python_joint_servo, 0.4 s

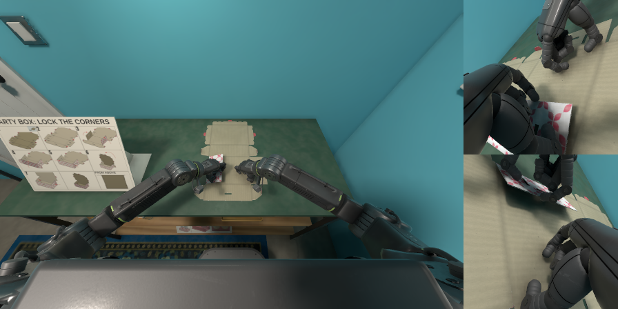R joints 27 36 -57 108 37 -54 8, 442 -54 -1, 2 3 -100, 65 76 3, 20, tips 14 17 90, 14 62 92, 5 37 62, -8 33 56, -18 32 50. L joints 18 38 -47 110 42 -43 5, 444 55 15, 7 -25 -97, -69 68 -23, 20, tips 15 -18 90, 14 -65 93, 5 -37 62, -8 -34 55, -18 -32 50. Torso joints 725. Base. Head 0 54. Camera 124 -1 605, 59 0 -81, 0 -100 0
right.servo_j([0.476, 0.626, -0.987, 1.891, 0.649, -0.951, 0.135])
right.gripper.move(0.020)
right.move_thumb(0.014, 0.017, 0.090)
right.move_index(0.014, 0.062, 0.092)
right.move_middle(0.005, 0.037, 0.062)
right.move_ring(-0.008, 0.033, 0.056)
right.move_little(-0.018, 0.032, 0.050)
left.servo_j([0.317, 0.669, -0.825, 1.928, 0.738, -0.743, 0.089])
left.gripper.move(0.020)
left.move_thumb(0.015, -0.018, 0.090)
left.move_index(0.014, -0.065, 0.093)
left.move_middle(0.005, -0.037, 0.062)
left.move_ring(-0.008, -0.034, 0.055)
left.move_little(-0.018, -0.032, 0.050)
torso.move(0.725)
base.move(0.000, 0.000, 0.000)
head.move(0.000, 0.943)

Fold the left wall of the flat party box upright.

right.servo_j([0.472, 0.623, -0.990, 1.879, 0.647, -0.942, 0.132])
right.gripper.move(0.022)
right.move_thumb(0.015, 0.016, 0.092)
right.move_index(0.013, 0.063, 0.092)
right.move_ring(-0.008, 0.034, 0.055)
right.move_little(-0.018, 0.033, 0.050)
left.servo_j([0.319, 0.670, -0.827, 1.912, 0.745, -0.732, 0.079])
left.gripper.move(0.021)
left.move_thumb(0.012, -0.014, 0.092)
left.move_index(0.013, -0.060, 0.091)
left.move_middle(0.005, -0.036, 0.063)
left.move_ring(-0.009, -0.034, 0.055)
left.move_little(-0.018, -0.033, 0.049)
head.move(0.000, 0.941)
